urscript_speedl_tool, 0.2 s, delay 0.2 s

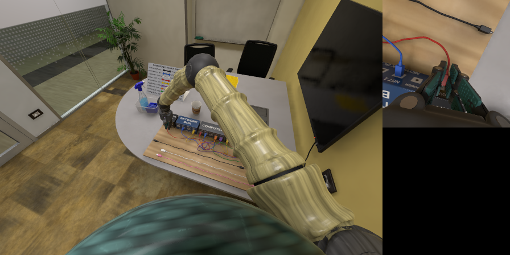R -176 809 725, 0 100 0, -95 0 30, 11. Camera 889, 0 75 66, 100 0 0

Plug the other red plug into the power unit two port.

speedl(in_tool([-0.010, 0.006, 0.022, 0.00, 0.00, 0.00]), a=5)
rq_move(255)
